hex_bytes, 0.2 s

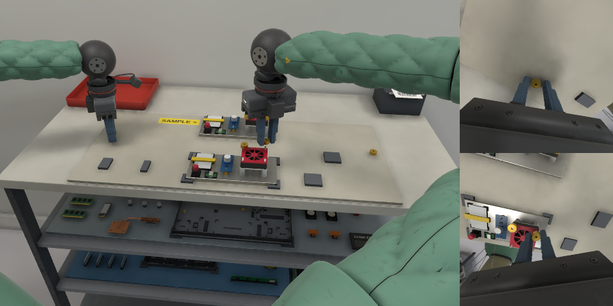R 87 480 740, 0 100 0, 94 0 35, 17. L -313 546 861, 0 100 0, 27 0 -96, 28. Camera 569, 0 58 82, 100 -1 0

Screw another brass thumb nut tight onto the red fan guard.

7FB7F5818800800800EE0805800801800800800BDE
